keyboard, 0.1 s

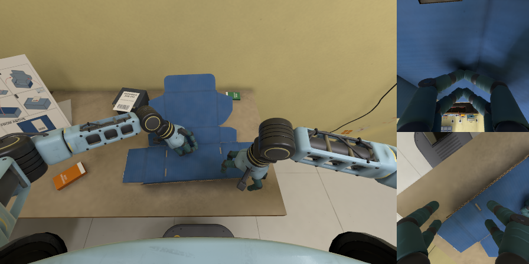R 130 506 181, -13 99 2, -83 -12 55, 78, tips 19 -47 131, 19 47 131, -19 47 131, -19 -47 131. L -27 576 317, 56 83 1, 0 -1 100, 0, tips 18 7 128, 19 -4 127, -19 -6 130, -19 5 129. Base. Head 0 56. Camera 601, 0 83 56, 100 0 0

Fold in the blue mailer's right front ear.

R> d11 f1 s5 k1 q6
